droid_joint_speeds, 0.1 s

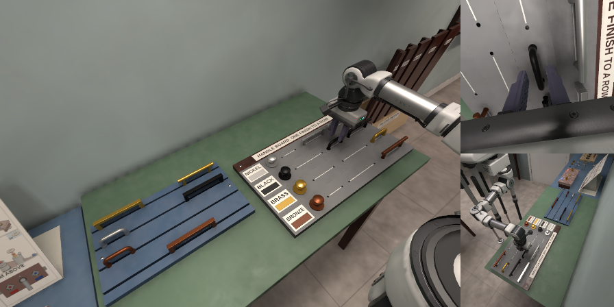R joints 90 86 -84 91 -93 95 -90, 637 -389 74, 2 0 -100, 100 1 2, 27. Torso joints 622. Base. Camera 310 203 613, 63 -32 -71, -53 -85 -8

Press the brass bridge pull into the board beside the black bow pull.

[-0.15, 0.07, 0.06, 0.39, 0.12, 0.10, 0.55, 0.75, 0.000, 0.000, 0.000, 0.00]
